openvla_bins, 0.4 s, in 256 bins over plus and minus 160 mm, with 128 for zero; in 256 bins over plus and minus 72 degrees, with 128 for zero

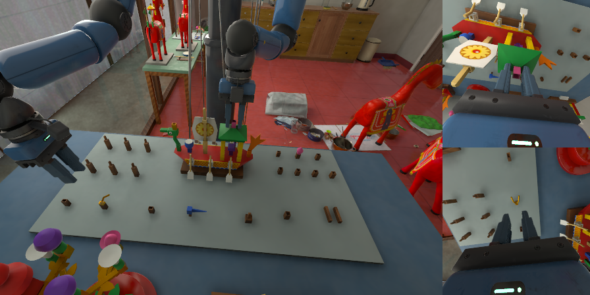R -355 60 472, 17 72 67, -6 69 -72, 26. L 38 -75 593, -5 85 53, 100 8 -3, 25. Base. Camera 560, 4 -72 -69

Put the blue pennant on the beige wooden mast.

128 128 128 128 128 128 69 128 114 113 128 128 128 68 128 128 128
